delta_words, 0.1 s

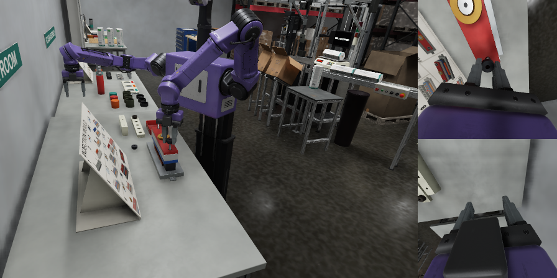R -655 456 1356, 0 100 0, -93 0 -37, 66. L -118 483 958, 1 100 0, 99 -1 -14, 27. Base. Camera 635, 3 44 90, 100 -8 0

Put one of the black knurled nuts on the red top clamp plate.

R right 0 L right 1 down 9 near 2 close 27 B500500500
